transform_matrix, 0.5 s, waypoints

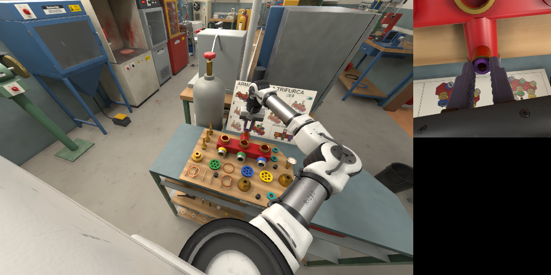R 829 49 114, 0 -1 -100, -21 98 -1, 19. Base. Camera 244 32 612, 63 28 -72, 40 -92 0
matrix: -0.978 -0.211 -0.004 0.829 -0.211 0.978 -0.007 0.049 0.005 -0.006 -1.000 0.114; gripper: 0.019
base: 0.000 0.000 0.000

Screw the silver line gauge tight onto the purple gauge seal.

matrix: -0.978 -0.211 -0.004 0.828 -0.211 0.978 -0.007 0.048 0.005 -0.006 -1.000 0.116; gripper: 0.034
